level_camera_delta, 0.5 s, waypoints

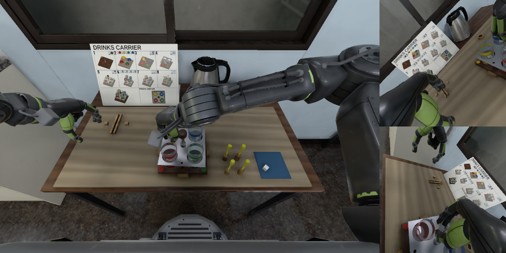R -62 397 272, 0 100 0, -71 0 71, 11, tips 15 33 124, 23 59 126, 6 59 125, -10 42 56, -22 42 51. L -314 370 285, 0 100 0, -26 0 -97, 64, tips 15 -7 125, 23 -86 126, 6 -87 126, -10 -40 66, -22 -39 59. Base. Head 0 52. Camera 585, 0 78 62, 100 0 0

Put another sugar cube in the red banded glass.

R485530499500500500489t501513496i499492498m500493497r500500501l500500500 L501500500500500500501t500500500i500500500m500500500r500500500l500500499 B500500500
